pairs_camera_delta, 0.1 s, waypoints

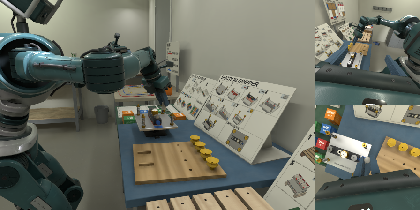R 27 -10 851, 34 77 54, 69 19 -70, 17. L -201 -255 1089, 30 45 -84, -95 20 -23, 110. Base. Camera 386, 1 -97 -26

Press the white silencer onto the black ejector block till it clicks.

R: position x=-20 y=-25 z=+55 rotation rx=+0.6 ry=-11.1 rz=-3.0 grip=-7 | L: position x=+1 y=+0 z=+1 | base forward=+0 left=+0 turn_left=+0.0
